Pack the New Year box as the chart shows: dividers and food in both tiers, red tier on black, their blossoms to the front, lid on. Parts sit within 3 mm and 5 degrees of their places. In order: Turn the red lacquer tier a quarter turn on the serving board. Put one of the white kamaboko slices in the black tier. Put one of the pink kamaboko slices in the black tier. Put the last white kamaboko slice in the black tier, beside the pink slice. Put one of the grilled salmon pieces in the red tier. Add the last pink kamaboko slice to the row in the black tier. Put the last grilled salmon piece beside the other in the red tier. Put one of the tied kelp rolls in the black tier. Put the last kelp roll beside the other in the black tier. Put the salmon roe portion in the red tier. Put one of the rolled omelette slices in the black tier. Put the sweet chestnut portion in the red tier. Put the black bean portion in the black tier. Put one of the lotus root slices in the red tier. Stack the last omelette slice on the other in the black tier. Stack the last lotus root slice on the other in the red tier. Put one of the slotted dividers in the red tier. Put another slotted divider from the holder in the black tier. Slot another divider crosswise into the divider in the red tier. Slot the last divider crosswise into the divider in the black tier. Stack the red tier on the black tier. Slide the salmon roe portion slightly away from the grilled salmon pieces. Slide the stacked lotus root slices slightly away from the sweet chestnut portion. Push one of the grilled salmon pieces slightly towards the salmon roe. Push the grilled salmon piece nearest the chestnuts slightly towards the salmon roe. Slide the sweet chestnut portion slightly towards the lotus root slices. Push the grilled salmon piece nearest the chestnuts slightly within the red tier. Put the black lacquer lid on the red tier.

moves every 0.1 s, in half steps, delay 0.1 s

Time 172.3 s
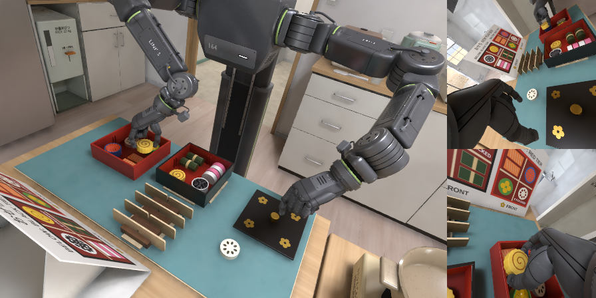C536 R471617396500600500404500472026t512512604i512565605m505536558r492534552l482534547e447527439 L560605344500600500599500516037t512495605i513427606m505464562r492466555l482467550e623538403

R625516465e614528461
R590512476e583520477
R548506489
hold
R504500500
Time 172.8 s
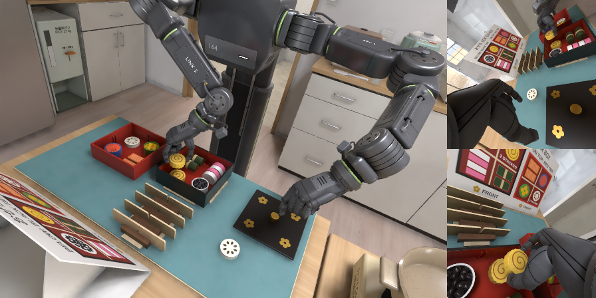C536 R489620391500600500404500472026t513512604i513566605m505536558r492534552l482534547e463531434 L560605344500600500599500516037t512495605i513427606m505464562r492466555l482467550e623538403

hold
hold
hold
R499512502
R499524502499498502500
R499538502e504538497
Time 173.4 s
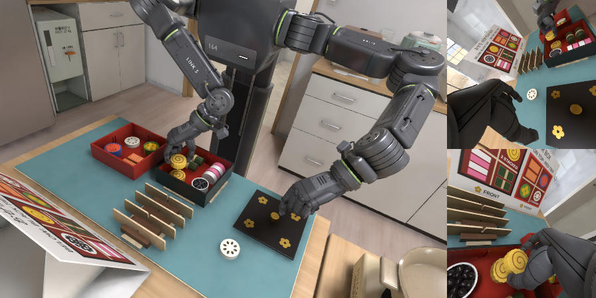C536 R489621391500600500404500472026t513513604i513566605m505536558r492534552l482534547e463532433 L560605344500600500599500516037t512495605i513427606m505464562r492466555l482467550e623538403

R501544503e504544497
R500542504e500544500
R500536504e500542500
R498524504e500530500
R499516502e499518502
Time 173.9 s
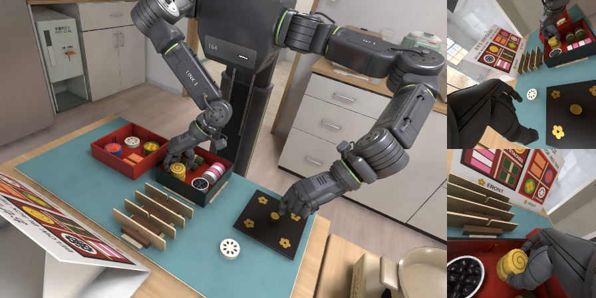C536 R490629391499600500404500471026t513513604i513566605m505536558r492534552l482534547e464540433 L560605344500600500599500516037t512495605i513427606m505464562r492466555l482467550e623538403

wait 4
Rt500502500i500498500 Lt500498500i500501500
Rt500501500i500499500 Lt500497500i500503500m500500499r500500499l501500499
Rt500499500i500501500 Lt500499500i500501500m500500501r500499500l501500500
Rt500498500i500502500 Lt500497500i500503500m500500499r500500499l500500499
Rt500497500i500503500 Lt500501500i500498500m500500501r500500501l500500501
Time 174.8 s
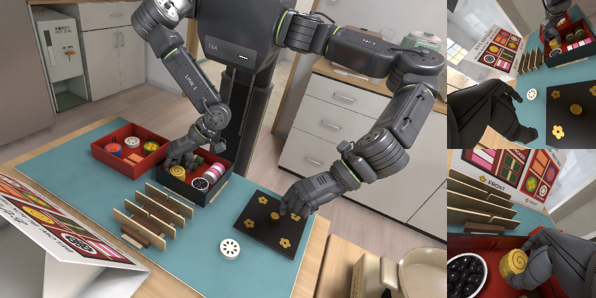C536 R490630391500600500404500471030t513510604i513569605m505536558r492534552l482534547e464541433 L560605344500600500599500516033t512492605i513429606m505464562r492466555l482467550e623538403

Rt500497500i500503500
Rt500495500i500505500m500500502r500500501l500500501
Rm500500503r500500502l500499502
Rm500500503
Rt500498500m500500502r500500502l500499502
R498498504m500500502
R498494504r500500502l500500501
R498486504
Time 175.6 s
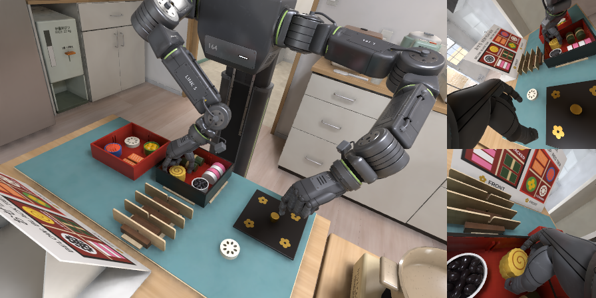C536 R489630391500600500404500471037t512505604i513573605m505536562r492534555l482532549e463541433 L560605344500600500599500516035t512494605i513427606m505464563r492466556l482467550e623538403

R501476503e503478499
R498460504e499462502
R493438505e495444502
R470418514500498500500e468426511
R436404528500494500500
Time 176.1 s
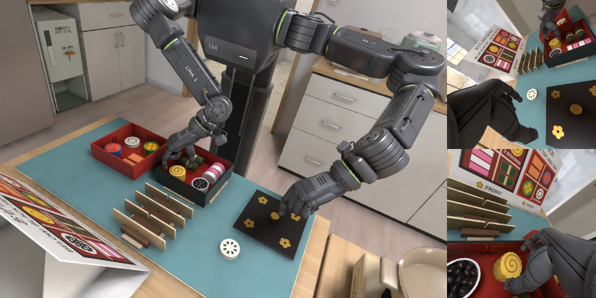C536 R488621391500600500404499471037t512505604i513573605m505536562r492534555l482533550e462533434 L560605344500600500599500516035t512494605i513427606m505464563r492466556l482467550e623538403

R398406547500488500500 L490504502498504499500
R364416561500484500500e374402566 L475516501498510499500
R342436572500482500500e367412585 L445542494498520499500
R333460577503480499500e370430598 L411572486500532500500
R330480579503480499500e368456610 L380598480500544500500
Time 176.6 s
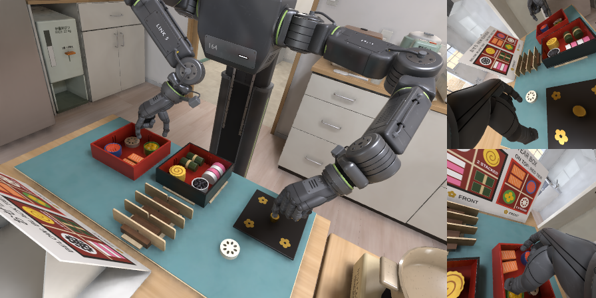C536 R462606402500600499408499461037t512505604i513573605m505536563r492534555l482533550e438514447 L553611343500600500600500507035t512494605i513427606m505464563r492466556l482467550e616539397

R330492579503480499500e368476623 L364612476498550499500
R330498579502480501500e365504642 L372604482498546499500
R331498580502480501500e362536670 L397582490497536501500
R336500580502480501500e371568692 L434550498497522501500
R339498578500482500500e393588706 L466524501497512501500
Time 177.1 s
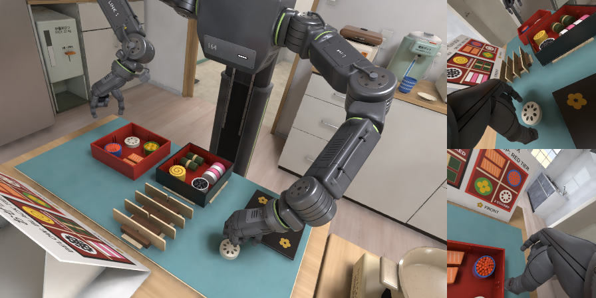C536 R428605417501600500415501447037t512505604i513573605m505536563r492534555l482533550e410515478 L530630339500600501598500478035t512494605i513427606m505464563r492466556l482467550e589551385

R359500570499484502500e428586686
R387500555499488502500e459570647 L497502501
R427500537e482548594
R461500519
hold
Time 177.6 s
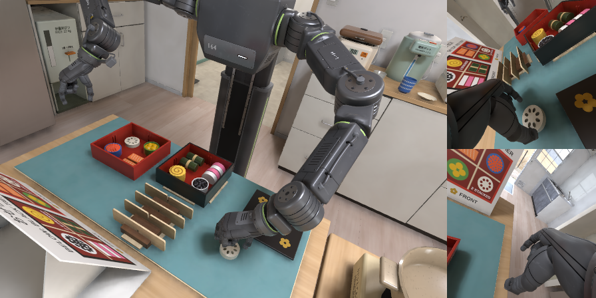C536 R407605428501600500420501440037t512505604i513573605m505536563r492534555l482533550e400528506 L528631339500600500597500476035t512494605i513427606m505464563r492466556l482467550e587553385

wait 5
R502498501
hold
hold
R502498501 L502508501
L504516502501500503500
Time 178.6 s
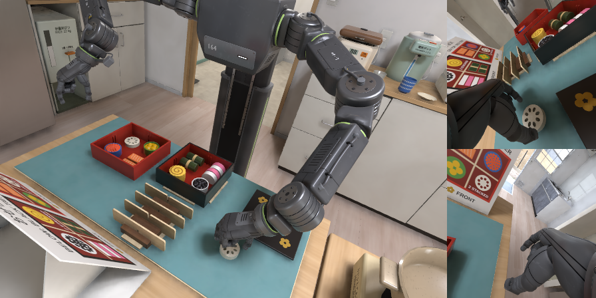C536 R406605428500600500419500441037t512505604i513573605m505536563r492534555l482533550e400529507 L528631339500600500597500476035t512494605i513427606m505464563r492466556l482467550e587553385

L504526502
L502528501
L502524501
L502516501
hold
